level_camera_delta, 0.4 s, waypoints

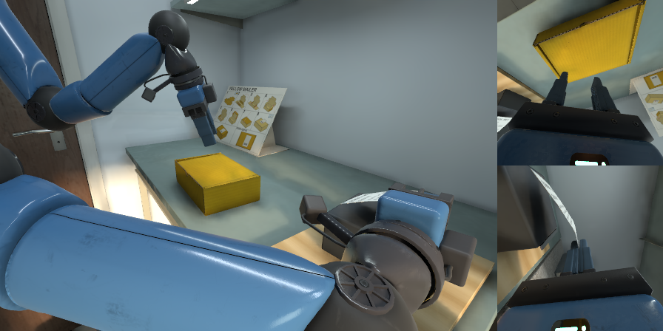R 226 146 260, 73 0 68, -4 -100 4, 4. L -93 128 568, 26 94 23, -9 -22 97, 46. Base. Camera 298, 0 34 94, 100 -1 0

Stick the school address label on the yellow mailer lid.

R441480554476499468496 L537485472495475495497 B500500500
